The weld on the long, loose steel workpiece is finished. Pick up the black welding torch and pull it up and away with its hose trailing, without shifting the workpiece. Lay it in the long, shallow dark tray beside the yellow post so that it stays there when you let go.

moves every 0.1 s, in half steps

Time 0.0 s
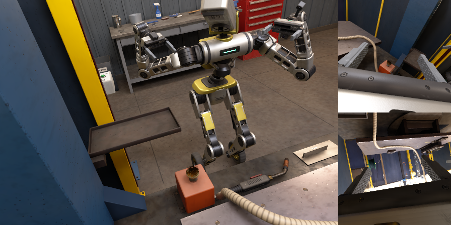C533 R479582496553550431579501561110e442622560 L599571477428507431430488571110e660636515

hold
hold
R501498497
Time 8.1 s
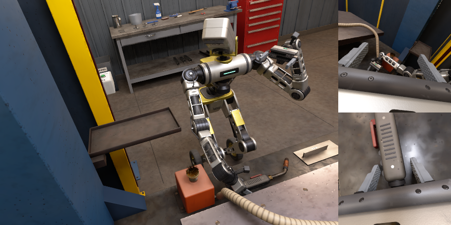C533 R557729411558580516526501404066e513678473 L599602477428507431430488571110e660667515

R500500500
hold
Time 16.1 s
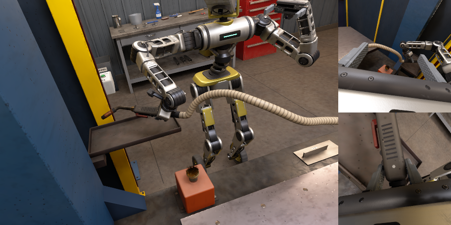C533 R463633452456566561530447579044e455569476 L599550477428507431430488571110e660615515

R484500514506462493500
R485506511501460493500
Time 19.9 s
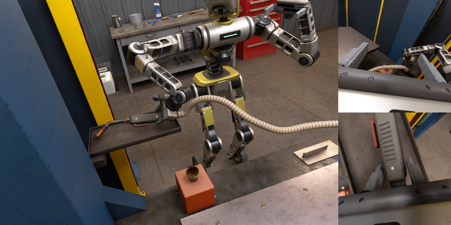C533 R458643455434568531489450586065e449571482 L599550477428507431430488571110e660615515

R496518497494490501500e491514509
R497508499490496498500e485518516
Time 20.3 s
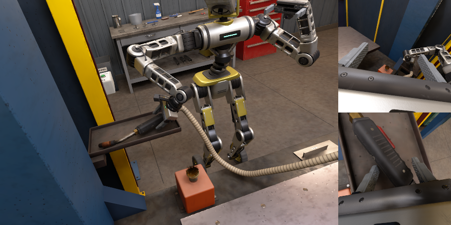C533 R458645454434571523485457589073e447574484 L599550477428507431430488571110e660615515

R499496494472502497500
R500498491468502497500
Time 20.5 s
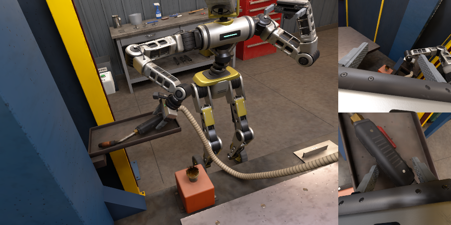C533 R458645453435574516485467593072e445574487 L599550477428507431430488571110e660615515

R501498488465502496500
R503500492467502496500
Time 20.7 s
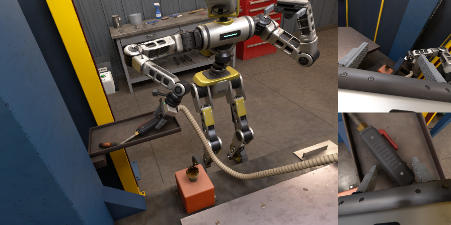C533 R458645452436577506485479597073e443575490 L599550477428507431430488571110e660615515

R501482493472504497500
R501464493479506497500
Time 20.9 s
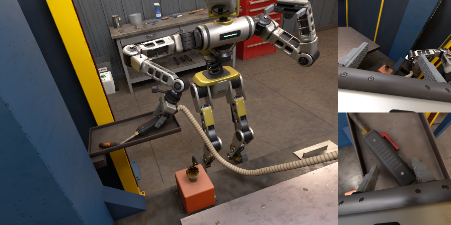C533 R459642451437578500486489598072e441576494 L599550477428507431430488571110e660615515

R502440495484514499500
R502422495487524500500
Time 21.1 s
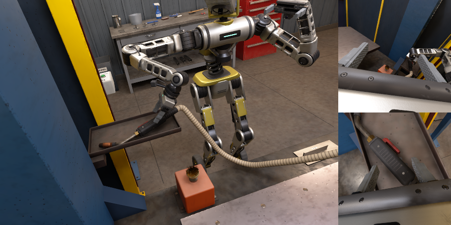C533 R459637451438578499491494599072e439576496 L599550477428507431430488571110e660615515

R501422488492530502500
R500430480495532503500e519466474
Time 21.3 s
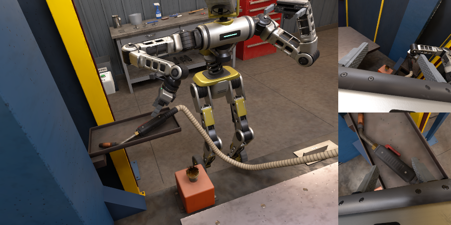C533 R459626449438578504505498600072e440575496 L599550477428507431430488571110e660615515

R499440470495530504500e527452463
R496448467498528505500e530446464
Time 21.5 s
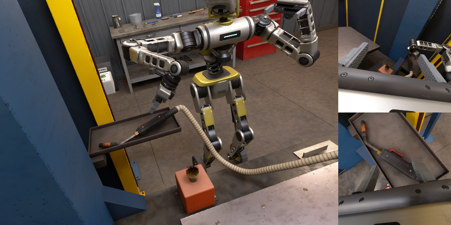C533 R459621446437577509514500599072e442569492 L599550477428507431430488571110e660615515

R497470479500518504500e520464477
R499490494
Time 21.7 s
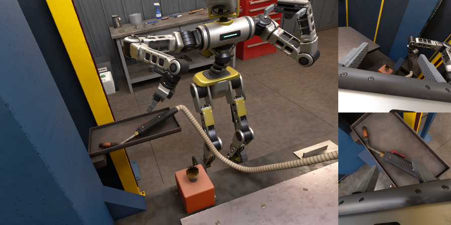C533 R458617444437576514522500598072e445565489 L599550477428507431430488571110e660615515

hold
hold
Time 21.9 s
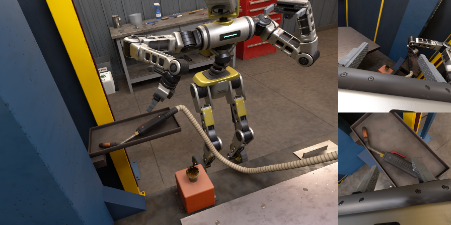C533 R458617444437576514522500598072e445565489 L599550477428507431430488571110e660615515

R500500500
hold
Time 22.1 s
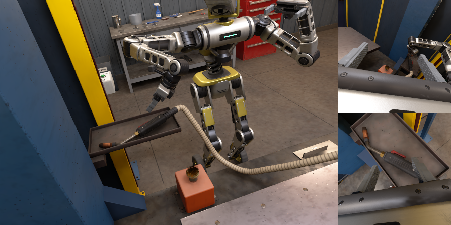C533 R458617444437576513521500598072e445565489 L599550477428507431430488571110e660615515

hold
hold
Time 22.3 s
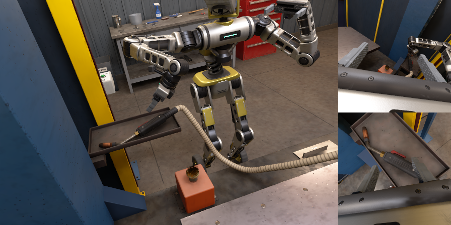C533 R458617444437576513521500598072e445565489 L599550477428507431430488571110e660615515

hold
hold
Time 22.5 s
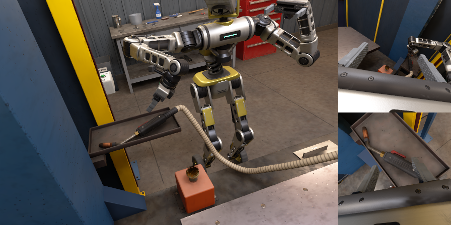C533 R458617444437576513521500598072e445565489 L599550477428507431430488571110e660615515

hold
hold
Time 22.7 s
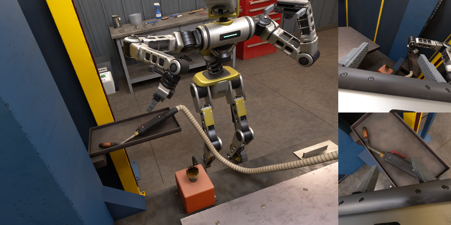C533 R458617444437576513521500598072e445565489 L599550477428507431430488571110e660615515

hold
hold
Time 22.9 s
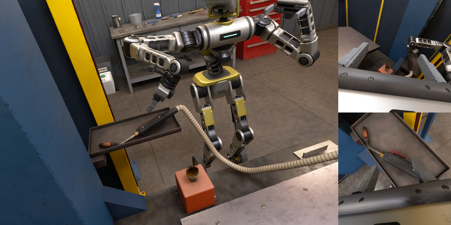C533 R458617444437576513521500598072e445565489 L599550477428507431430488571110e660615515

hold
hold
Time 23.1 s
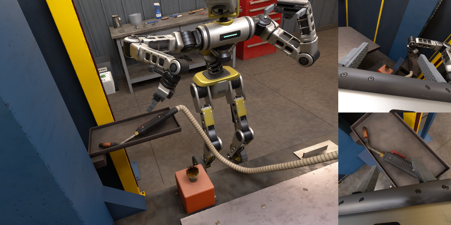C533 R458617444437576513521500598072e445565489 L599550477428507431430488571110e660615515

hold
hold
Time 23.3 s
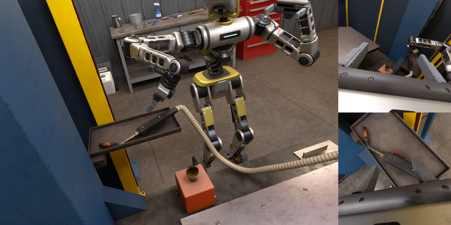C533 R458617444437576513521500598072e445565489 L599550477428507431430488571110e660615515

hold
hold
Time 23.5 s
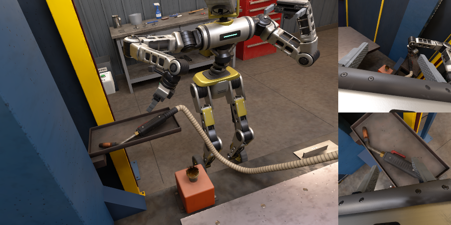C533 R458617444437576513521500598072e445565489 L599550477428507431430488571110e660615515

done
